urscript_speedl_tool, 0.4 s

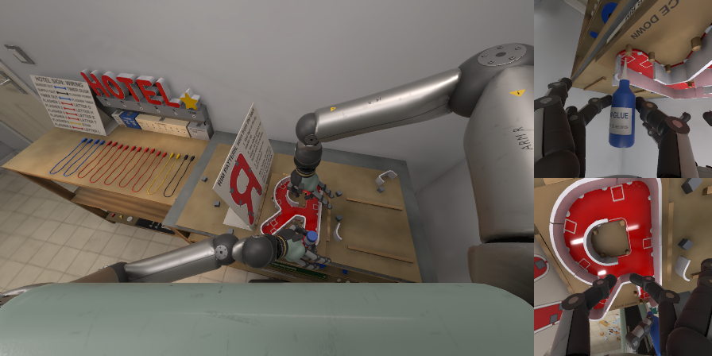R 132 599 336, 8 100 -4, 93 -9 -35, 18, tips 0 -19 145, 23 102 129, 0 17 147, -23 103 129. L 141 617 175, 71 65 29, -38 0 92, 27, tips 0 24 144, 23 -78 145, 0 -21 147, -23 -78 145. Base. Head 0 55. Camera 730, 0 82 57, 100 0 0

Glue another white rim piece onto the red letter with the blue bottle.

speedl(in_tool([-0.028, 0.100, 0.038, 0.00, 0.00, 0.00]), a=5) # right
rq_move(214) # right
set_thumb([0.000, -0.003, 0.000]) # right
set_index([0.000, 0.000, 0.000]) # right
set_middle([0.000, 0.000, 0.000]) # right
set_ring([0.000, 0.000, 0.000]) # right
speedl(in_tool([0.015, 0.000, 0.014, 0.00, 0.00, 0.00]), a=5) # left
rq_move(229) # left
set_thumb([0.000, 0.000, 0.000]) # left
set_index([0.000, 0.000, 0.000]) # left
set_middle([0.000, 0.000, 0.000]) # left
set_ring([0.000, 0.000, 0.000]) # left
set_base([0.000, 0.000, 0.000])
set_head([0.00, 0.00])
